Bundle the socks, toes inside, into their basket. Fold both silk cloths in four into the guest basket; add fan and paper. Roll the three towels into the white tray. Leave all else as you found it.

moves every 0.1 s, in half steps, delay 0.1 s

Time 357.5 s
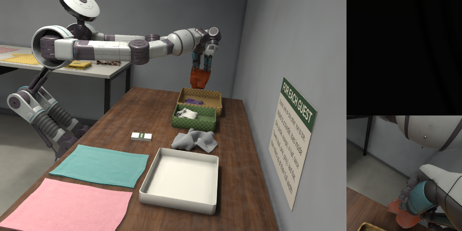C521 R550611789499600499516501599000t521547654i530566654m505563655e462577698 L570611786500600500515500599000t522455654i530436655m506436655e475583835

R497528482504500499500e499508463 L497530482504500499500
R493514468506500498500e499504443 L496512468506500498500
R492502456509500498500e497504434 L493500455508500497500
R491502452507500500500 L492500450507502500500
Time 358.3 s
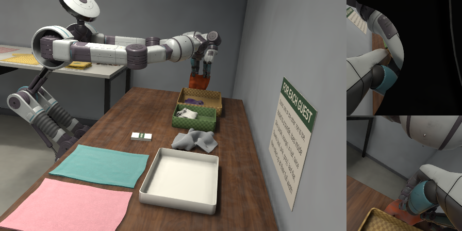C521 R549616777501600506516494599000t521547654i530566654m505563655e461581680 L568617774501600508516492598000t522455654i530436655m506436655e476586831

R495502474 L497500472
hold
hold
R500500503500500500500
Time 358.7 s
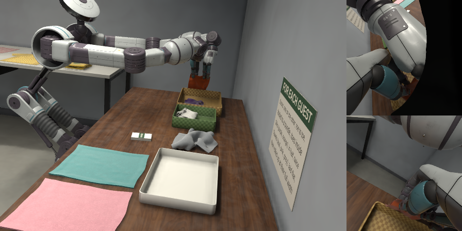C521 R548617771501600510516490598000t521547654i530565654m505563655e459584674 L567617768502599511516489598000t522455654i530436655m506436655e476586829

hold
hold
hold
hold
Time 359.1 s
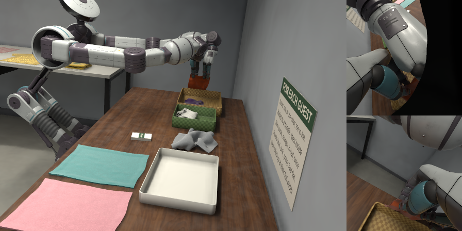C521 R548616772502600510516490598000t521547654i530565654m505563655e459584673 L567617768502599511516489598000t522455654i530436655m506436655e476586829

hold
hold
hold
hold
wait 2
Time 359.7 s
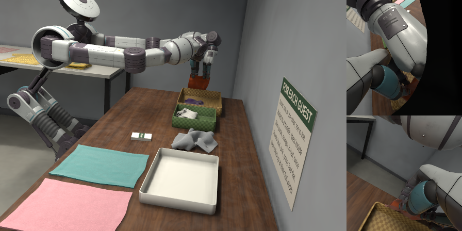C521 R548617772501600510516490598000t521547654i530565654m505563655e459584673 L567617768502599511516489598000t522455654i530436655m506436655e476586829

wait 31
R497514487504500499500 L497512487504500499500
R495526474510500500500 L497526472512500499500e500496487
R495536464514500499500 L495534464514500499500e504500479
R495534464514500499500 L496532462513500497500
R494534466513500497500e482540453 L496534468513500497500
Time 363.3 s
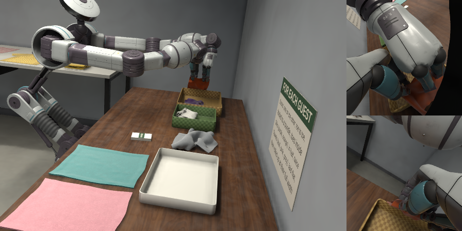C521 R547621767503599517515483597000t521547654i530565654m505563655e457591665 L566622763502598518515482597000t522455654i530436655m506436655e477586825

R494534469512500499500e481538459 L495532471513500497500
R494530469512500499500e481536462 L495528471510500497500
R494528469510500500500e483532468 L496526468507502500500
R496526468507500500500 L497524470507500500500
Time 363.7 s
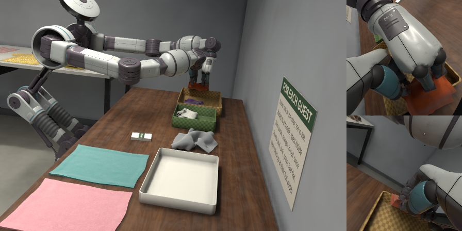C521 R546628761504597525515475596000t521547654i530565654m505563655e453598658 L565628758504596526515474595000t522455654i530436655m506436655e477588821

R495526471507500500500 L497526470507500500500
R494526469507500500500 L495526471506500498500
R494526469507500500500 L495524471506500498500
R495524471507500500500 L495524471509500498500
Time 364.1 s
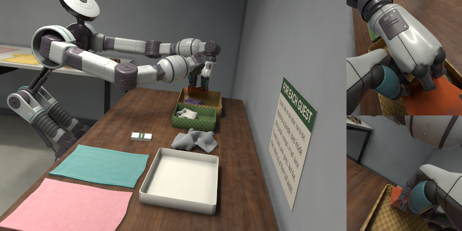C521 R545633755505595529515470594000t521547654i530565654m505563655e450604652 L565633752505595530515469594000t522455654i530436655m506436655e478589816

R495526471507500500500 L497524470
R495522471 L497522470504502499500
R495522471 L497520472
R495518474e487508480 L497518472
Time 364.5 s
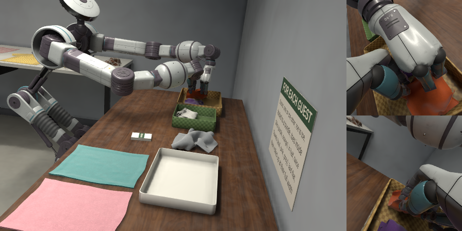C521 R544638749505594533515467593000t521547654i530565654m505563655e447609648 L564638746505594534515465593000t522455654i530436655m506436655e478591811

R494520472e489506479 L495518474
R494520472e488508481 L495520471
R495520471e487510483 L495520471
R495516474e489508486 L497516472
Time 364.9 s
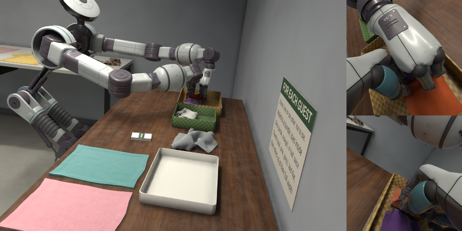C521 R543642743505594533515467593000t521547654i530565654m505563655e444611644 L563642740505594534515465592000t522455654i530436655m506436655e478593807

R496512475e492504486 L497512477
R496508475 L497508477
R496510478 L497508477
R496506485 L498506484
